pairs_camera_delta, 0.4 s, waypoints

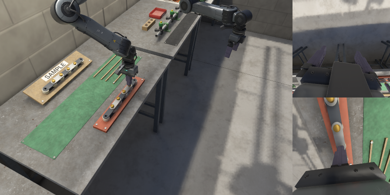R -99 -87 1221, -2 70 71, -91 -31 28, 0. L 508 -274 1254, -2 71 71, -65 53 -55, 94. Base. Camera 1726, 2 -71 -71

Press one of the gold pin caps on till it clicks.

R: position x=-4 y=+1 z=-12 rotation rx=-0.2 ry=+0.0 rz=+0.2 | L: position x=+1 y=-2 z=+0 rotation rx=+0.1 ry=+0.0 rz=+0.0 | base forward=+0 left=+0 turn_left=+0.0
